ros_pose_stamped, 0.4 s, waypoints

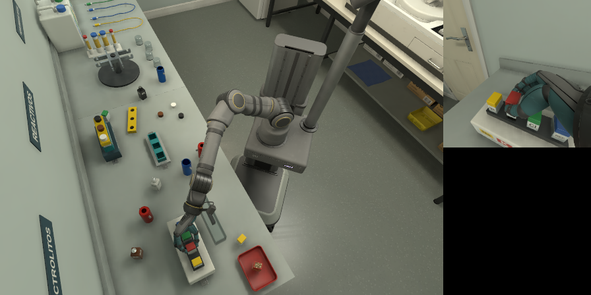R 678 -151 124, 49 50 -72, 72 -69 1, 25, tips 13 20 104, 18 57 105, 3 58 105. Base. Camera 849 -17 1041, -53 -15 -84, -33 94 4
pose: {position: {x: 0.6782, y: -0.1512, z: 0.1245}, orientation: {x: -0.853, y: -0.364, z: -0.347, w: 0.143}}
gripper: {position: 0.0250}
thumb: {thumb_x: 0.0129, thumb_y: 0.0198, thumb_z: 0.1044}
index: {index_x: 0.0178, index_y: 0.0574, index_z: 0.1051}
middle: {middle_x: 0.0030, middle_y: 0.0576, middle_z: 0.1052}
base: {forward: 0.0000, left: 0.0000, turn_left: 0.000}

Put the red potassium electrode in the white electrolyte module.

pose: {position: {x: 0.6796, y: -0.1461, z: 0.1198}, orientation: {x: -0.865, y: -0.390, z: -0.305, w: 0.077}}
gripper: {position: 0.0109}
thumb: {thumb_x: 0.0141, thumb_y: 0.0351, thumb_z: 0.1009}
index: {index_x: 0.0169, index_y: 0.0483, index_z: 0.1022}
middle: {middle_x: 0.0033, middle_y: 0.0516, middle_z: 0.1032}
base: {forward: 0.0000, left: 0.0001, turn_left: 0.000}
